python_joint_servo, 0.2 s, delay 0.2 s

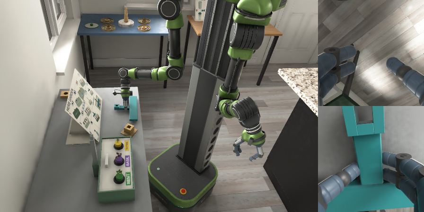R joints 59 -16 94 37 -94 67, 260 -393 807, 0 0 -100, -63 -78 0, 24, tips 0 -21 144, 12 19 146, -12 20 146. L joints 39 -7 138 -36 -106 -137, 281 464 1102, -1 0 -100, -18 98 0, 38, tips 0 29 145, 12 -27 146, -12 -27 146. Torso joints 763. Base. Camera 1056 655 1916, -56 -52 -64, -72 70 6
right.servo_j([1.033, -0.273, 1.647, 0.647, -1.635, 1.175])
right.gripper.move(0.024)
right.move_thumb(0.000, -0.021, 0.144)
right.move_index(0.012, 0.019, 0.146)
right.move_middle(-0.012, 0.020, 0.146)
left.servo_j([0.688, -0.118, 2.408, -0.622, -1.848, -2.396])
left.gripper.move(0.038)
left.move_thumb(0.000, 0.029, 0.145)
left.move_index(0.012, -0.027, 0.146)
left.move_middle(-0.012, -0.027, 0.146)
torso.move(0.763)
base.move(0.000, 0.000, 0.000)

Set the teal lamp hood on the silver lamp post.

right.servo_j([0.787, -0.326, 1.935, 0.693, -1.668, 1.511])
right.gripper.move(0.009)
right.move_thumb(0.000, 0.006, 0.131)
right.move_index(0.012, -0.005, 0.136)
right.move_middle(-0.012, -0.003, 0.137)
